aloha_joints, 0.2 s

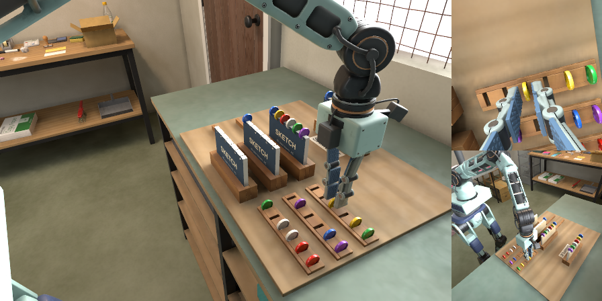R joints -12 65 -45 77 48 57 -30, 611 -140 52, 0 -1 -100, -20 -98 1, 17. Torso joints 433. Base. Camera 212 -377 457, 45 70 -56, 81 -58 -7
[-0.214, 1.128, -0.777, 1.347, 0.840, 1.002, -0.527, 0.12, 0.433, 0.000, 0.000, 0.000]

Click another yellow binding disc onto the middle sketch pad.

[-0.209, 1.138, -0.768, 1.347, 0.845, 0.989, -0.531, 0.12, 0.433, 0.000, 0.000, 0.000]
